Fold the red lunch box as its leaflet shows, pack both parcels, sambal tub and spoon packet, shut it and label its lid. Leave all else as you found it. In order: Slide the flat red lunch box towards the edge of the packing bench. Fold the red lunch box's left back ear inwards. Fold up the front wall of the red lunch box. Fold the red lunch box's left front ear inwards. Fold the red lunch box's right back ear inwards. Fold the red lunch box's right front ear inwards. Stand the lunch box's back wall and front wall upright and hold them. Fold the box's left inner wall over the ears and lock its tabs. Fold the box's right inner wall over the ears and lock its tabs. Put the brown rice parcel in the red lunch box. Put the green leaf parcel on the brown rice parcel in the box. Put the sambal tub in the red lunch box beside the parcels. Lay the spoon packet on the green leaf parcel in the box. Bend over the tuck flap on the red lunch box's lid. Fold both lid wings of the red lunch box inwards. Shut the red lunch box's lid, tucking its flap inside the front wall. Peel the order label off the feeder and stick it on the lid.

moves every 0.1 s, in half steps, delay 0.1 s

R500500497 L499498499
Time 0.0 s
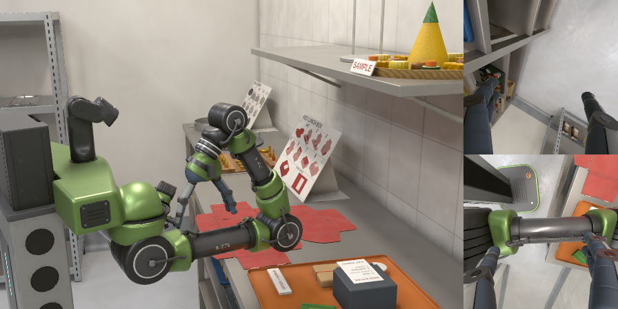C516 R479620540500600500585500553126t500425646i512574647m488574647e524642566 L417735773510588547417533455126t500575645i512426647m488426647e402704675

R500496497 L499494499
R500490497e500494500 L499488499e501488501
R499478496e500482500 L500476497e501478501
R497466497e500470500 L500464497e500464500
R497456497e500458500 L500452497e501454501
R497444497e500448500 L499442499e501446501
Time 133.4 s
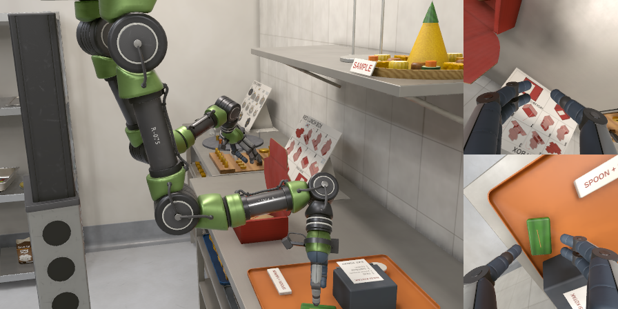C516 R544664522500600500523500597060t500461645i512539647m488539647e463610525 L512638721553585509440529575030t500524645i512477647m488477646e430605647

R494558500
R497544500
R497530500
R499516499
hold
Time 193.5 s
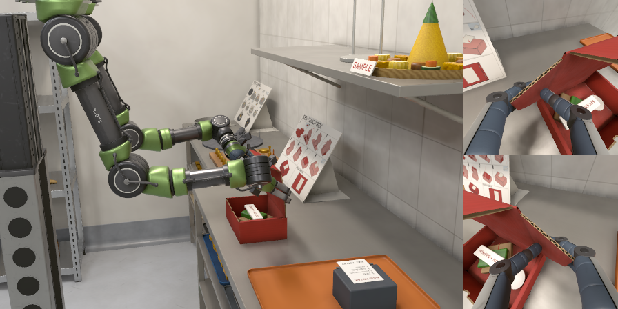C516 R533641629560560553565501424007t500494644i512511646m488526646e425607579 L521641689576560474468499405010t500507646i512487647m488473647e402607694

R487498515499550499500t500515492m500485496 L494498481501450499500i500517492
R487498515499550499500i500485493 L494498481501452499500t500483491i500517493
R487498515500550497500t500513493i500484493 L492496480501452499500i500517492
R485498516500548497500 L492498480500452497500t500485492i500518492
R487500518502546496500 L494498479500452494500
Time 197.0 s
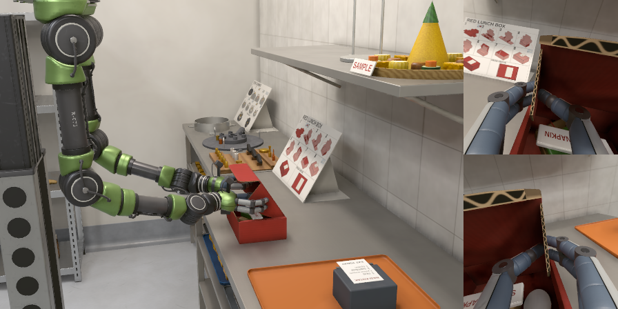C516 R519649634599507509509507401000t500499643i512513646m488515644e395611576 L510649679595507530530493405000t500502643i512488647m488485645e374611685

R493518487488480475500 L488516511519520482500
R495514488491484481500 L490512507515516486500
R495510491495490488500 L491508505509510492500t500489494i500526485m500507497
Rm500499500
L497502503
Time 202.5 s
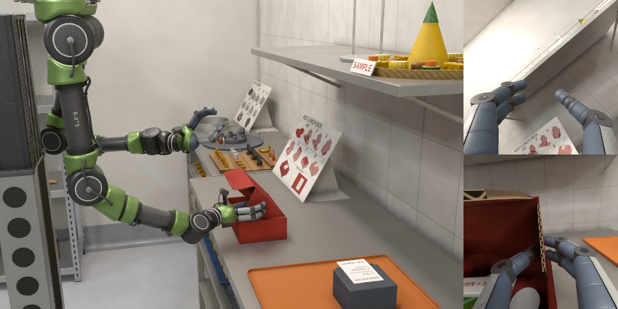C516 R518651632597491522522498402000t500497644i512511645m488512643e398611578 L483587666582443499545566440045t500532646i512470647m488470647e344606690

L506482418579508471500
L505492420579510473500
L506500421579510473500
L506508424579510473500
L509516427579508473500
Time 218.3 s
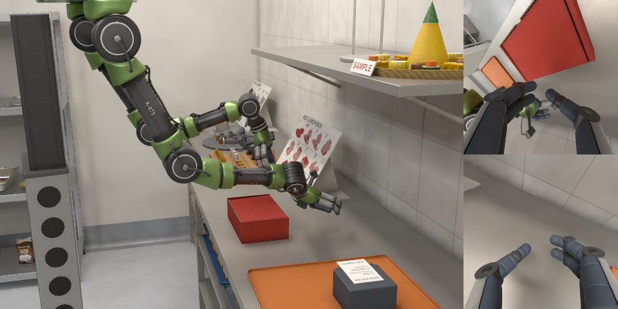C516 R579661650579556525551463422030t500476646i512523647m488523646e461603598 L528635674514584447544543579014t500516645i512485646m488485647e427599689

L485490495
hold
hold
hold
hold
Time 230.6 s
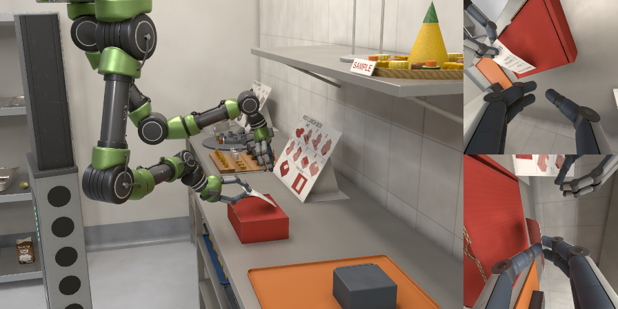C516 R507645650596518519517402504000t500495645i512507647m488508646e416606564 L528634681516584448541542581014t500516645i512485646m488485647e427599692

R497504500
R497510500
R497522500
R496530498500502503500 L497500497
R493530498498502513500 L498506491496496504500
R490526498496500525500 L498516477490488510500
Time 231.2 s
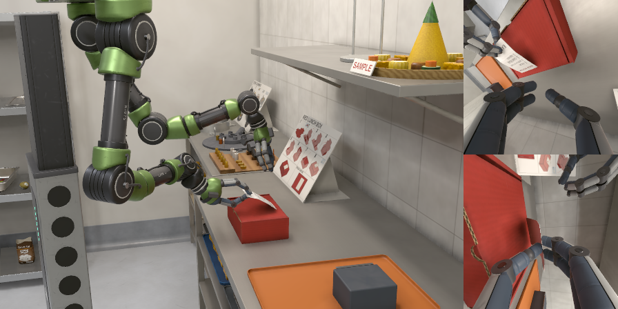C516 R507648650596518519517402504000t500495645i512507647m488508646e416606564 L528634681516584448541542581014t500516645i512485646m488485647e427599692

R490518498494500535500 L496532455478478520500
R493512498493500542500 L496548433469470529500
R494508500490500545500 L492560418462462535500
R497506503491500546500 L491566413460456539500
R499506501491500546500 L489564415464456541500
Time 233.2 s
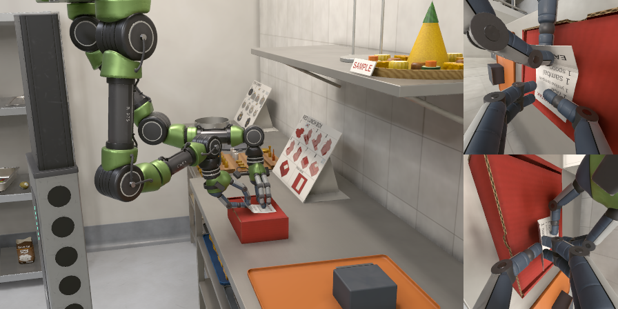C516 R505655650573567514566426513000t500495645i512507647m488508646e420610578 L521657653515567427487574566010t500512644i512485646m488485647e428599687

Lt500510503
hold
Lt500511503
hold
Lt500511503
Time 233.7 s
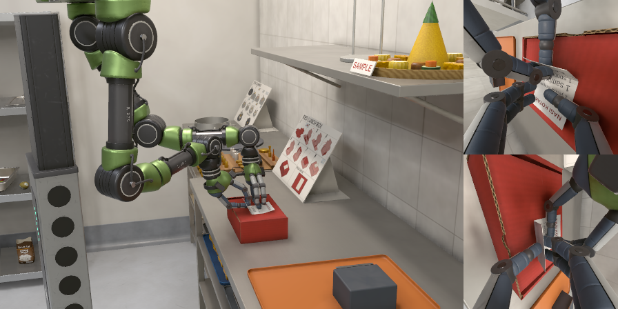C516 R505655650573567514566426513000t500494646i512507647m488508646e420610579 L517656652515567427487574566012t500514645i512485646m488485647e425600687

Lt500512503
R497498500
Lt500512503
Lt500512503
Lt500513503
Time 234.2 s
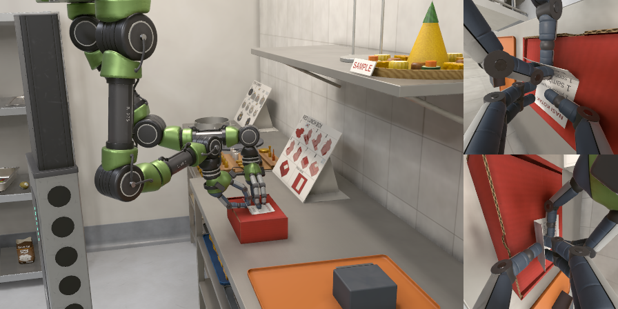C516 R505655650573567514566426513000t500494646i512507647m488508646e420610579 L517656652515567427487574566013t500515645i512485646m488485647e425600687

Rt500506498i500493497m500495498
Rt500501500i500499500m500499500
Rt500499500i500501500m500501500
Rt500497500i500503500m500503500 Lt500513503
Rt500496499i500504499m500504499
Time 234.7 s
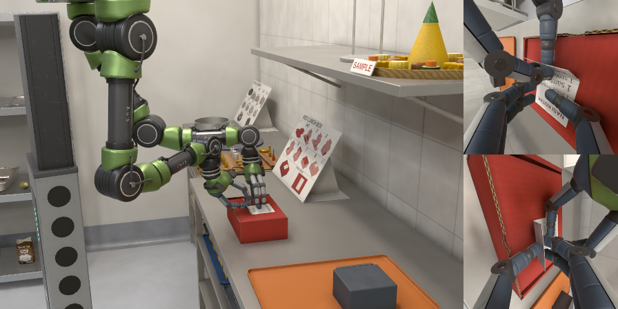C516 R505655650573567514566426513000t500493646i512508648m488508647e420610579 L517656652515567427488574566013t500515645i512485646m488485647e425600687

Rt500492500i500506500m500506500
Rt500492499m500504500 Lt500514504
Rt500493500i500503500m500502501
Rt500495500
Rt500497500i500500499
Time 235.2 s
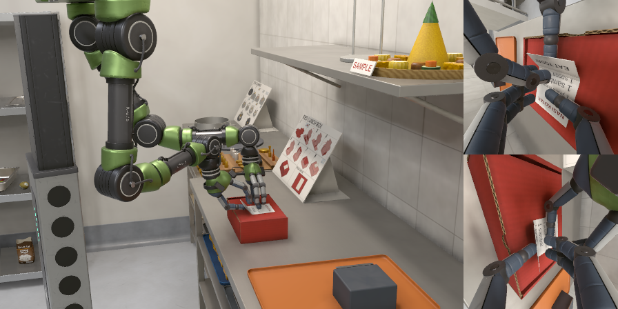C516 R505655649573567514565426513011t500485645i512514647m488514646e420610579 L517656652515567427488574566014t500516645i512485646m488485647e425600687

hold
R497500500
R494500500t500500501 Lt500514503
R490500498t500501501
R490498498
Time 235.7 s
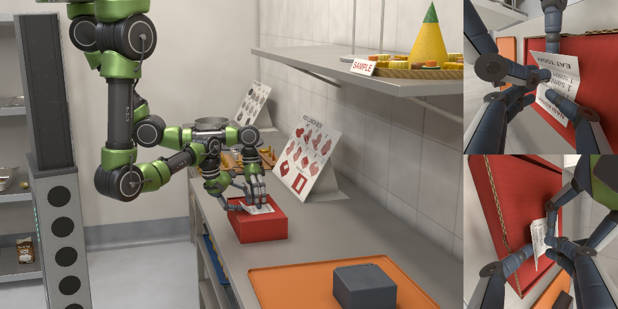C516 R505655649573567514565426513014t500482645i512514646m488514647e419610578 L517656652515567427488574566014t500516645i512485646m488485647e425600687

R490498498t500502500
R492498500t500503499
R492498500 Lt500515503
R490498498t500504499
hold
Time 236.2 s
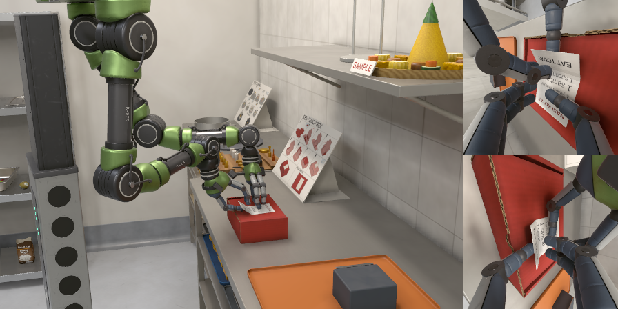C516 R504655649573567514565425513013t500483646i512514646m488514647e419609578 L517656652515567427487574566014t500516645i512485646m488485647e425600687

R490498498
Rt500503499
R490498498t500503498
hold
R490496498 Lt500515504
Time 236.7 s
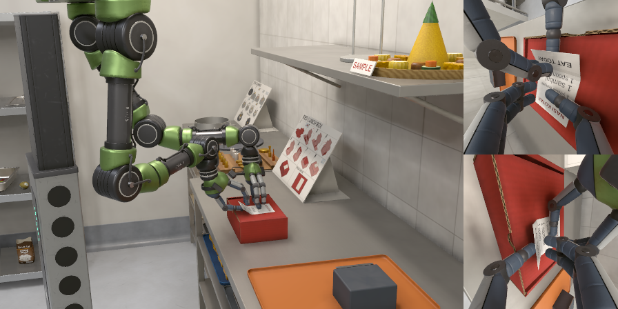C516 R503655649573567514565425513011t500485646i512514646m488514647e419609577 L517656652515567427487574566014t500516645i512485646m488485647e425600687

R489496500
Lt500516504
R489498500
hold
hold
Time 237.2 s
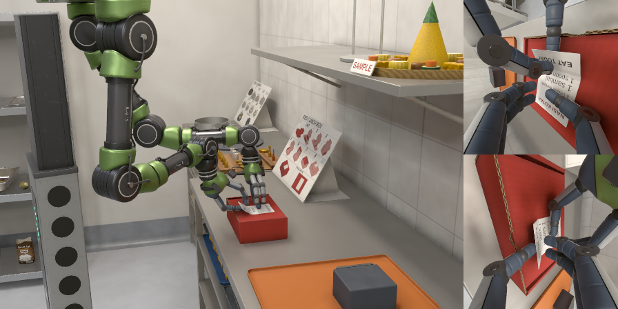C516 R502656649573567514565425513011t500486646i512514646m488514647e418609576 L517656652515567427487574566014t500516645i512485646m488485647e425600687

R492496500
hold
Rt500499500
hold
Rt500498501
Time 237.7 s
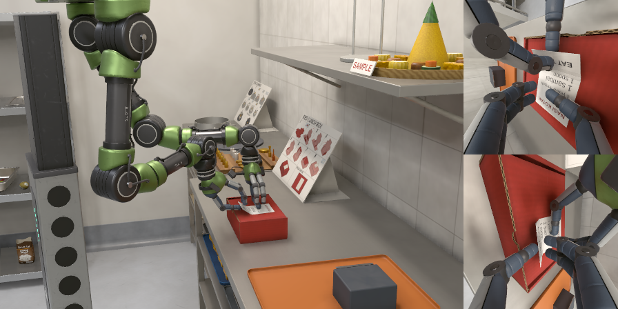C516 R501655649573567514565425513009t500487644i512514646m488514647e418609576 L517656652515567427487574566014t500516646i512485646m488485647e425600687

hold
hold
R493498498
R483496497
R464490487
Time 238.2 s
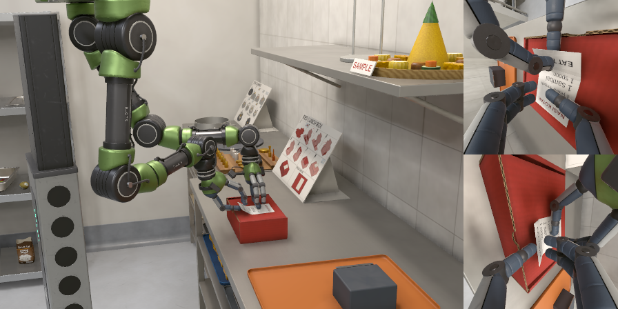C516 R501655649573567514565425513011t500485645i512514646m488514647e418609576 L517656652515567427487574566014t500516646i512485646m488485647e425600687

R444484475
R434478458500500497500
R434476444502500493500 Lt500516503
R452476427503500483500 L490510501
R475476414505500476500 L484510501
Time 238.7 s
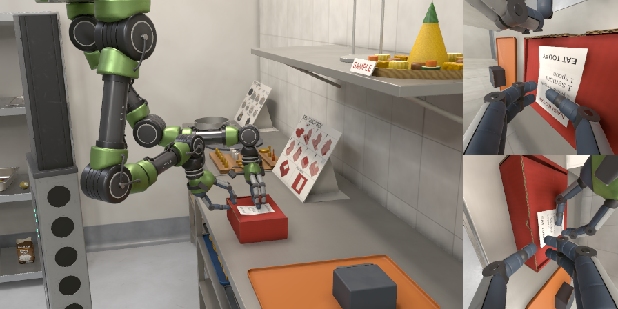C516 R491652643574566514564425513011t500485645i512514646m488514647e413606566 L517656652515567427487575565014t500516646i512485646m488485647e425600687

R492476406505500470500 L475510499
R501474404507502466500 L462510497t500515503
R501476407506502465500 L451510494500502503500
R501476412506502468500 L445510494
R500480429504500475500 L447510492
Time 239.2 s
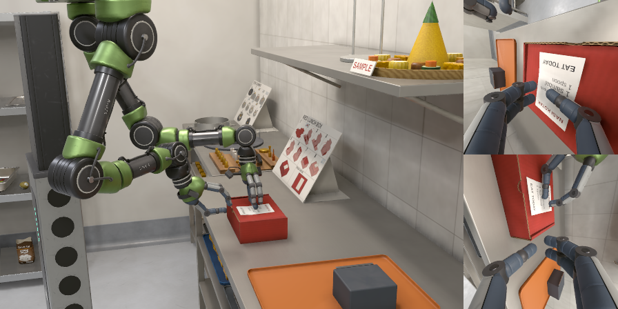C516 R489647624585549516549413509011t500485645i512514646m488514647e398595548 L514656651515567427488574566015t500517646i512485646m488485647e421602687

R501486448504500480500 L448510494
R500492470 L456508494t500513503
L466508496
L482508498499502501500t500512503
L499510501t500511503
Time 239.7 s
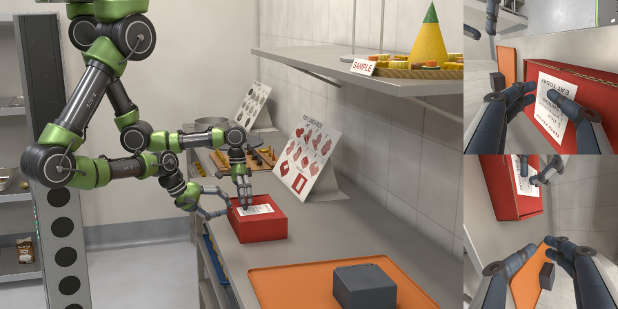C516 R489644614591538517537407507011t500485645i512514646m488514647e386588546 L505656650515567427488574566016t500518646i512485646m488485647e414605687

L521508505
L542508507t500511503
L560508512t500511503
L570508514
L572508516t500511502
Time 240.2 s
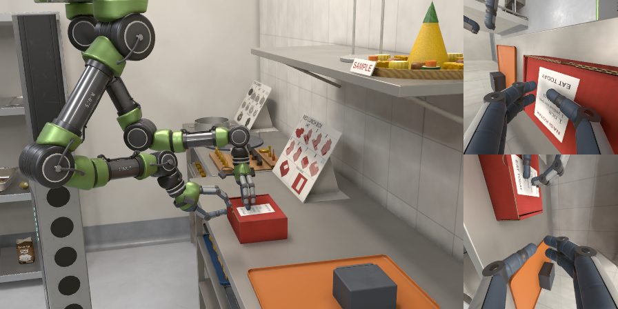C516 R489644614591537517537407507011t500485645i512514646m488514647e385588546 L510656651514566427488575565015t500517646i512485646m488485647e419603687

L569508515
L556508514t500511503
L542508510t500512503
L525508507
hold
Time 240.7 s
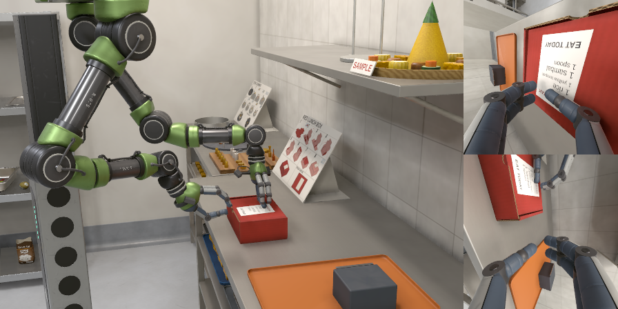C516 R489644614591537517537407507011t500485645i512514646m488514647e386588546 L523656653513566426488575565013t500515645i512485646m488485647e432597687

R500500500
Lt500513504
hold
Lt500514504
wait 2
R501502501
Lt500514503
hold
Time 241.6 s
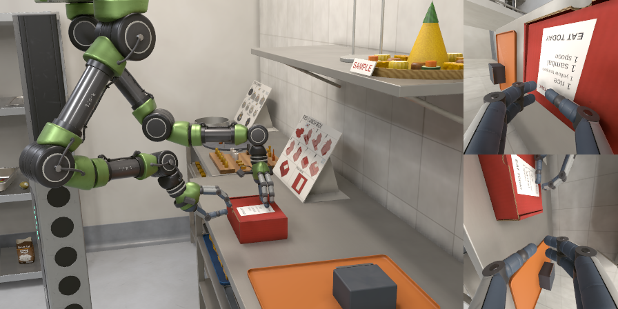C516 R489644614591537517537407507011t500485645i512514646m488514647e385588547 L524656653514566427488575565013t500515645i512485646m488485647e433596687

R501500501 Lt500515503
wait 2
R501500501t500493500i500507500m500507500 L500504503t500522502i500493500m500494500
Rt500485500i500515500m500515500 L500496506t500533500i500485500m500485500
Rt500482500i500518500m500519500 L497482511t500539499i500483500m500483500
Rt500486500m500514500 L493470525t500538498i500487500
Ri500508500 L482462563501498501500t500532498
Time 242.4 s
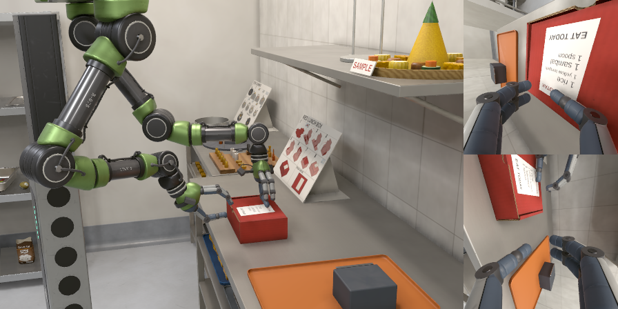C516 R490644614591537517537407507034t500473646i512525646m488525647e385588547 L525654653514566426488575565036t500527645i512474646m488474647e433596687

L473456601501496501500
L464458632500494500500t500515499
L459466644499492496500t500502501
L456490644496484490500t500483502
L456514641496476484500t500478502
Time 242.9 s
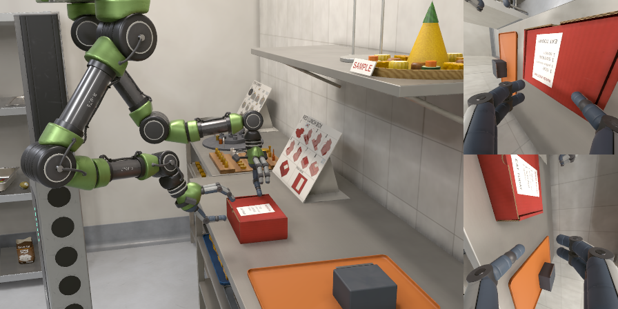C516 R490644614591538517537407507049t500466645i512533646m488533647e385588547 L520646673517567427486575565073t500557643i512467646m488467647e427599694

L456526638498466483500t500481501
L458528637501460483500
L458522634503460483500
L462516627503462483500
L469510602505470485500
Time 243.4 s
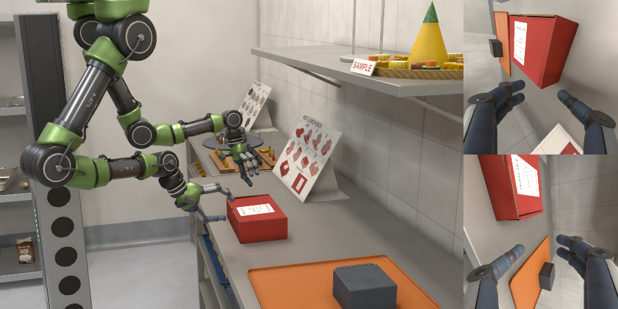C516 R490644614591538517537407507049t500466645i512533646m488533647e385588547 L512650701539563433480577560051t500535645i512467646m488467647e412605700

L477506573503480489500
L486502540
L492502518502496496500
L497500506501498499500
hold
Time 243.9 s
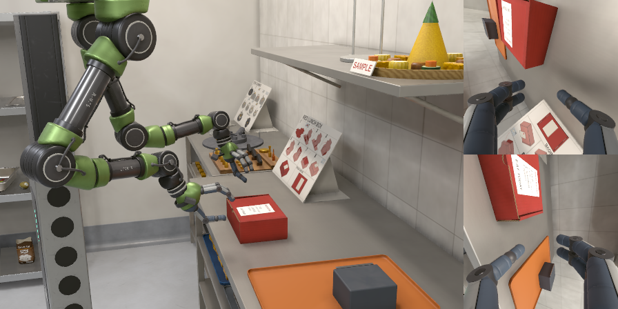C516 R490644614591538517537407507049t500466645i512533646m488533647e385588547 L508651716553560440478578559050t500535645i512467646m488467647e406607701

hold
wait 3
R496498498 L499498499
hold
hold
hold
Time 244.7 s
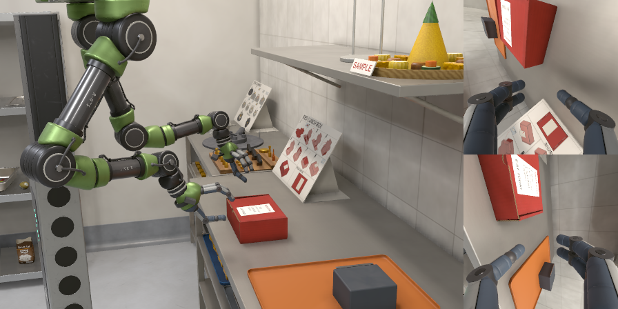C516 R490644614591538517537407507049t500466645i512533646m488533647e385588547 L509651717553561441477577559050t500535645i512467646m488467647e405607701

hold
hold
hold
hold
hold
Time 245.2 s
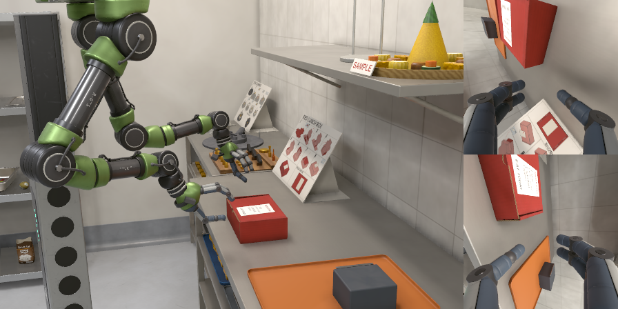C516 R490644614591538517537407507049t500466645i512533646m488533647e385588546 L509651717553561441477577559050t500535645i512467646m488467647e405607701

hold
hold
hold
hold
hold
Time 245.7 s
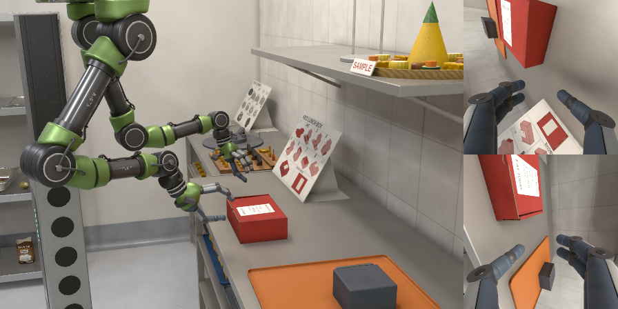C516 R490644614591538517537407507049t500466645i512533646m488533647e385588546 L509651717553561441477577559050t500535645i512467646m488467647e405607701

done
